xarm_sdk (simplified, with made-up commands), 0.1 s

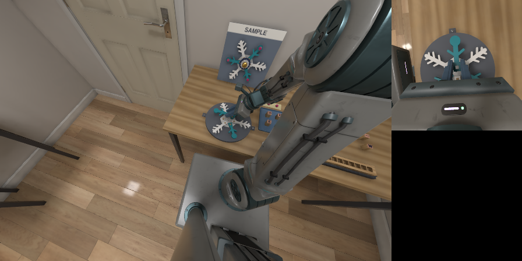R 384 100 871, 6 52 -85, 99 -11 1, 17. Base. Head 14 63. Camera -16 165 1408, 44 11 -89, 25 -97 0
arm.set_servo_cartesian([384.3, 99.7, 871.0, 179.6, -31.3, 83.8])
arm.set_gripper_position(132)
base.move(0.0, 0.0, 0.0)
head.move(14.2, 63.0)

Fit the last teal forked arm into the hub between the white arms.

arm.set_servo_cartesian([383.1, 115.8, 850.4, 179.9, -31.4, 84.6])
arm.set_gripper_position(1)
